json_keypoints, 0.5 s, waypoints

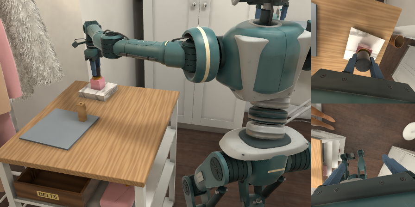R 348 -230 352, 0 0 -100, 0 -100 0, 110. L 541 529 117, 0 0 -100, 89 -46 0, 37. Base. Camera -842 573 700, 85 -20 -49, -24 -97 0
{"right": {"points": [347.6, -229.5, 471.9, 347.6, -164.5, 351.9, 347.6, -294.5, 351.9]}, "left": {"points": [541.3, 529.7, 237.2, 566.3, 516.3, 117.2, 516.2, 542.6, 117.1]}, "base": [0.0, 0.0, 0.000]}

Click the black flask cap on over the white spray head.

{"right": {"points": [347.4, -229.8, 472.0, 347.4, -164.8, 352.0, 347.4, -294.8, 351.9]}, "left": {"points": [541.5, 529.9, 241.4, 562.3, 518.8, 121.5, 521.0, 540.4, 121.4]}, "base": [-0.1, 0.0, 0.000]}
